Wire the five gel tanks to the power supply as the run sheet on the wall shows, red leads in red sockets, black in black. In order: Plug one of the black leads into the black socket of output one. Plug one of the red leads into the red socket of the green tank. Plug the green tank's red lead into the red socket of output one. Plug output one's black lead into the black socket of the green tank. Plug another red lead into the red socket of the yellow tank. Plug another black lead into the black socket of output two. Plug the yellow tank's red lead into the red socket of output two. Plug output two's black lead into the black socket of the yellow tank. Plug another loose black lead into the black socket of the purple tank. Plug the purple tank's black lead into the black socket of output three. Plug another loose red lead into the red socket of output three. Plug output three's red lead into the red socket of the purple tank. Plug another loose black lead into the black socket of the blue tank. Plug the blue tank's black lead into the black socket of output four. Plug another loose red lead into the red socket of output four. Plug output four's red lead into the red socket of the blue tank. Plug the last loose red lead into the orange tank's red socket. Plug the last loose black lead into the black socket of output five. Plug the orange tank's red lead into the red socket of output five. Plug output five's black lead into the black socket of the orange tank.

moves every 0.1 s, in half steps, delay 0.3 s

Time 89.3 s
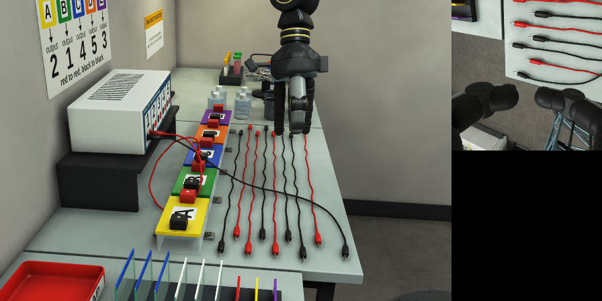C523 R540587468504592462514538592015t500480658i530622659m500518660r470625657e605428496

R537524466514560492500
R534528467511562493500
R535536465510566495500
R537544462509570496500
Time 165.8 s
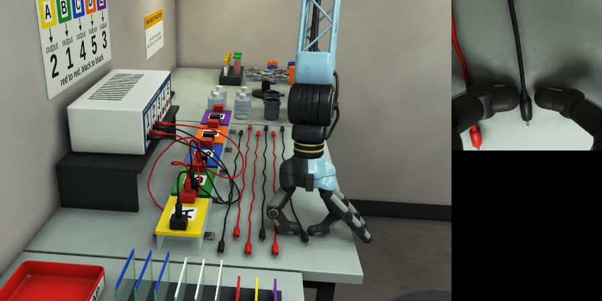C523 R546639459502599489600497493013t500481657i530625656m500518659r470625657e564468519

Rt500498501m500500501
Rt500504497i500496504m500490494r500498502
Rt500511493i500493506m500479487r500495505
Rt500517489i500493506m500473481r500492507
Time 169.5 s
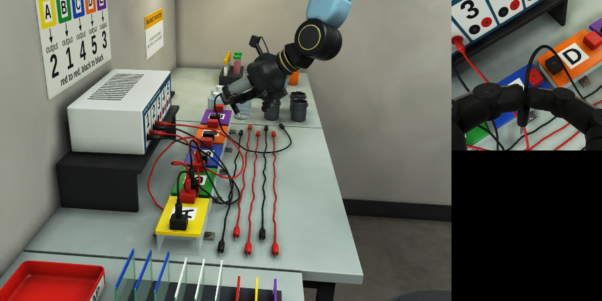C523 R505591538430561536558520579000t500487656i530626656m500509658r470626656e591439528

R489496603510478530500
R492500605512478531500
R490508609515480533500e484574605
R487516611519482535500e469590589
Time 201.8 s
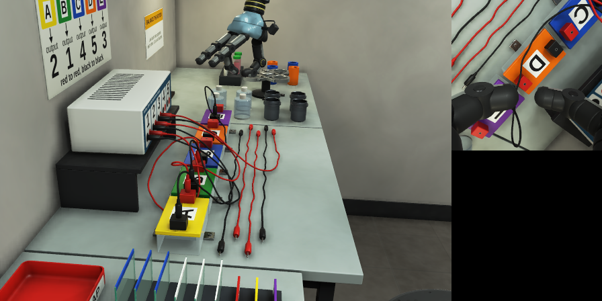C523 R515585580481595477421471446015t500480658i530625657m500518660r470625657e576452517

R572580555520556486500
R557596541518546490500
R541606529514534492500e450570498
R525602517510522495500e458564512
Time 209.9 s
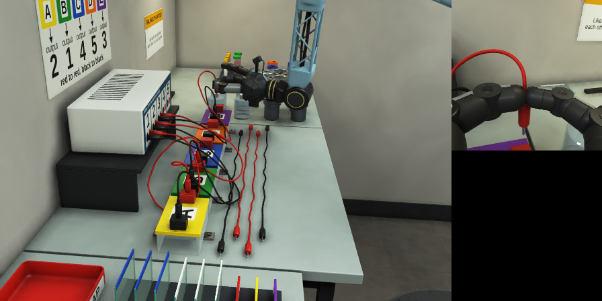C523 R493601622406497533533500594000t500487657i530594677m500508659r470594676e569492571

Ri500480504r500480504
hold
hold
R503504499
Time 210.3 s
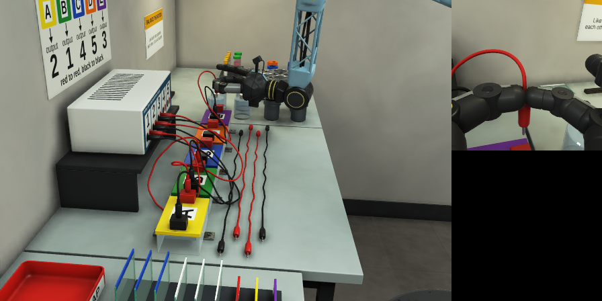C523 R493601622406497533533500594000t500487657i530570684m500508659r470570684e569492571

R504510498
R504512498
R503510499i500485500r500485500
R504510500
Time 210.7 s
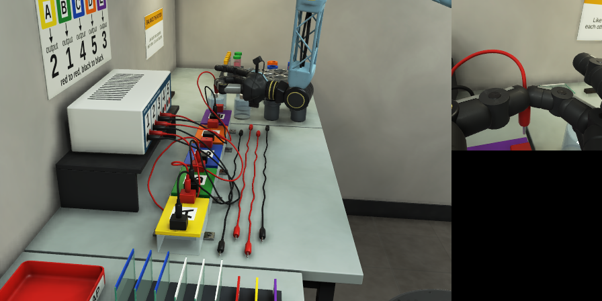C523 R494602622406497533533500594000t500491655i530560686m500507661r470560686e569492571

R505512499i500486500r500486500
R504512498i500490499r500490499
R503510499i500493498r500493498
R503510499i500494498r500494498
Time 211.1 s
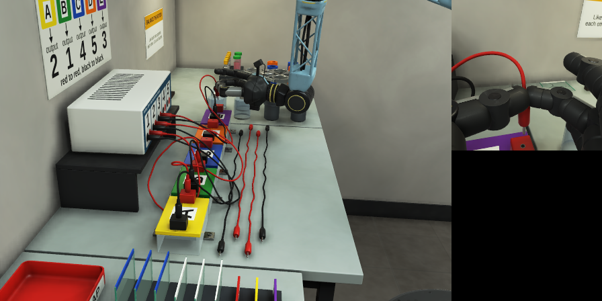C523 R494604622406497533533500594000t500491655i530547686m500507661r470547686e568494572

R503510499
R500510500
R496510502
R495508501
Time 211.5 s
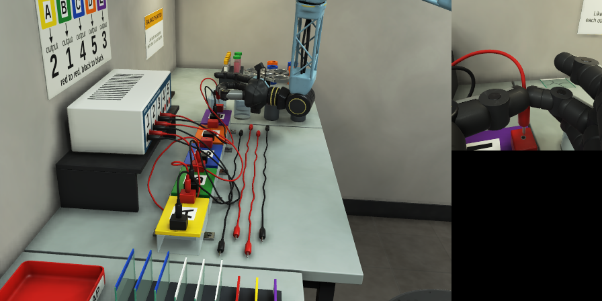C523 R495607622406497533533500594000t500491655i530538684m500507661r470538684e568497572

R495506501
R497506501
R499508502
R504508500
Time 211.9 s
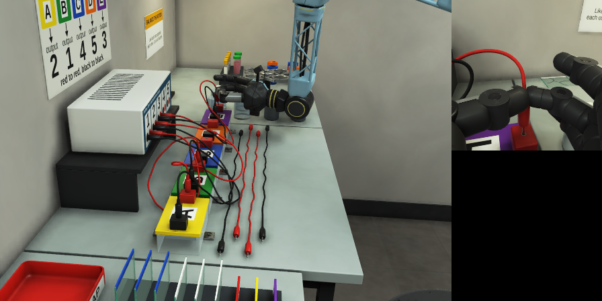C523 R494609622406497533533500594000t500491655i530537684m500507661r470537684e567498573

R510506499
R514504497
R514506497i500495497r500494497
R510506499
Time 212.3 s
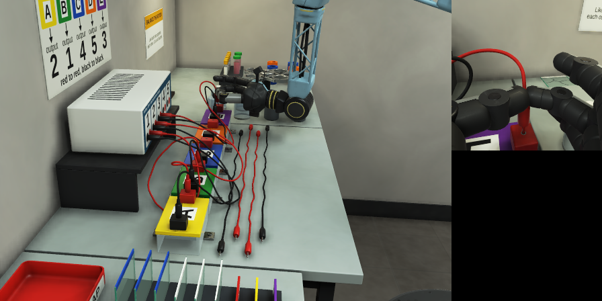C523 R494609622406497533533500594000t500491655i530537684m500507661r470537684e567499573

R507508500i500494497r500494497
R504510500i500494497r500494497
R503512499
R502516501i500496498e494514499
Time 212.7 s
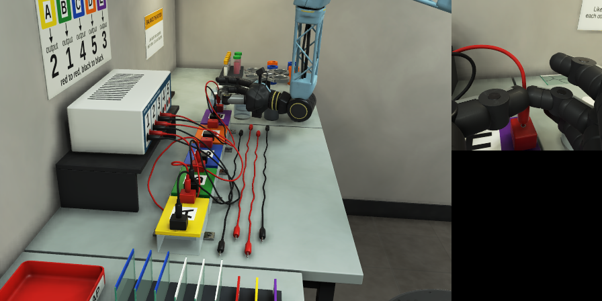C523 R496610622406496533533500594000t500491655i530533681m500507661r470532681e567499574

R502520501e494514499
R503522499e494518499
R503518499
hold
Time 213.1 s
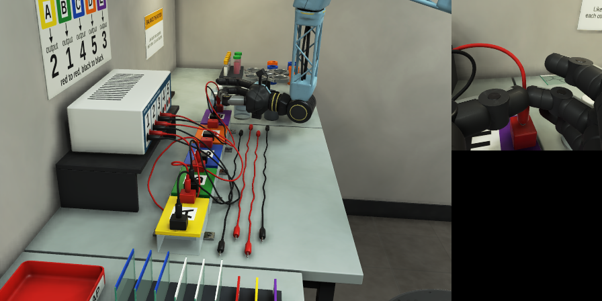C523 R496611622406496533533500594000t500490655i530527678m500507661r470527678e567501574

hold
Rt500498508m500507504
Rt500502507m500515507
Rt500504506
Rt500501507m500516506
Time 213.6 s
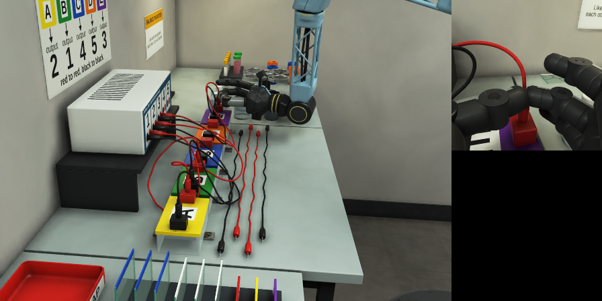C523 R496612622406496533533500594000t500490655i530527678m500507661r470527678e566502573

Rt500496509m500515504
Rt500489510m500513502
Rt500481512m500508501
Rt500471512
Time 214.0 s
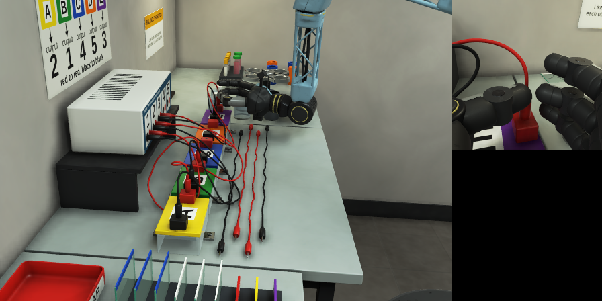C523 R497612621406496533533500594007t500494661i530527678m500524669r470527678e566502573

Rt500467511
Rt500467508
Rt500486505m500499503
Rt500503501m500495503
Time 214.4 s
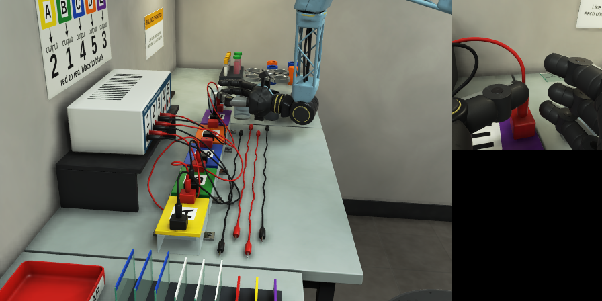C523 R499613621406496533533500594026t500485669i530527678m500534670r470527678e566502574

Rt500512500m500493503
Rt500512499m500495503
R504500498t500508499m500498503
R508498498t500505499m500501503
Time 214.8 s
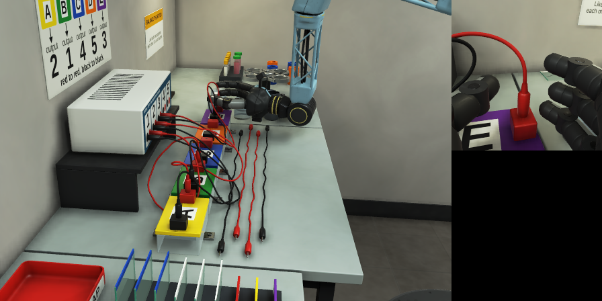C523 R497614622406497533533500594052t500458678i530527678m500533673r470527678e566503574

R520494494m500502503
R538490488
R550480479
R554466469
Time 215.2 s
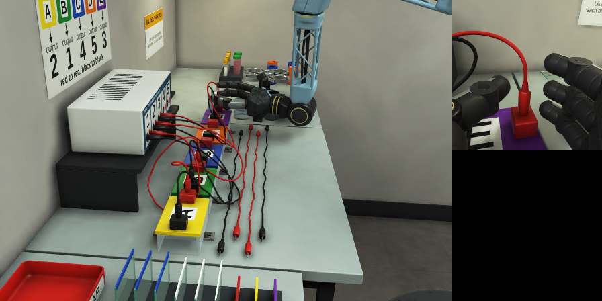C523 R498613621406497533533500594036t500470676i530527678m500529677r470527678e566502574

R548452463e510454487
R539446463e508450479
R525456471
R511478486
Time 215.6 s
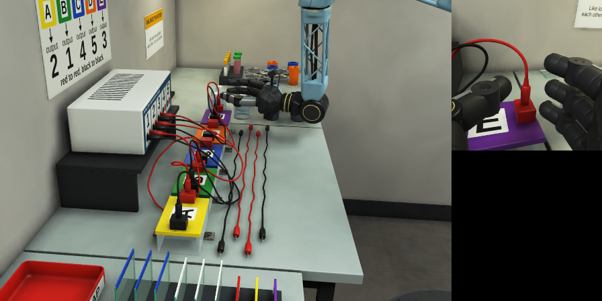C523 R508608616406497534534500594037t500471676i530527678m500531678r470527678e569494573

hold
hold
hold
R510490483495498497500t500484495i500580492m500512495r500579492
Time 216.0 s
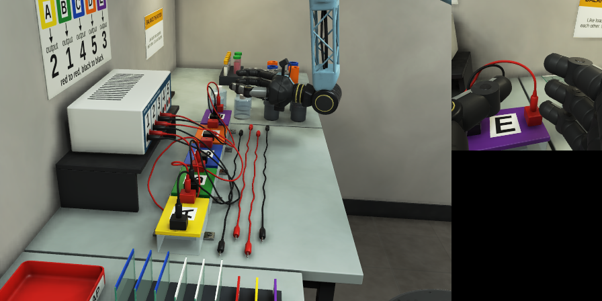C523 R513600611406497534534500594036t500471676i530527678m500531678r470527678e570488570

R518480462486500492500t500487489i500598479m500509489r500598478
R524472430475502487500t500493485m500504485
R519474404470504484500t500503486m500496487e524410449
R507478388472510488500t500506490m500492492e514422434
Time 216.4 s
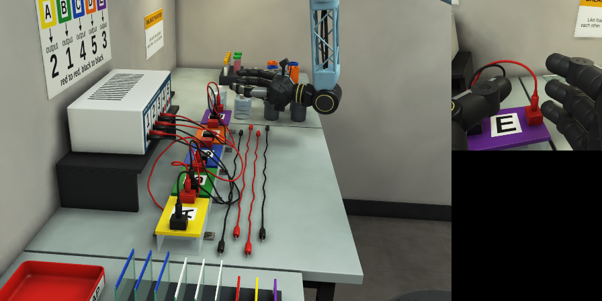C523 R514600610406498533533501594040t500469675i530542682m500532677r470542683e570487570

R496482379476516493500t500505495m500490497e506442429
R489488379480522498500t500503498m500491499e493462426
R485490381483526501500t500502500m500490499e484478422
R482492386484530504500t500504502m500494500
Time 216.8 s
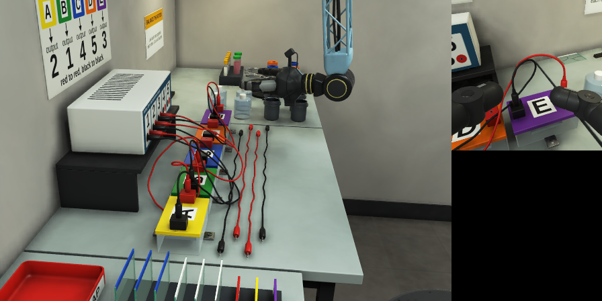C523 R517595591408513536538516591044t500465660i530624658m500533661r470624657e574470560

R484492392485532505500t500507502m500495500
R490492393483534501500t500508501m500496500
R495494392478534498500t500504500
R502492389473534495500t500504500
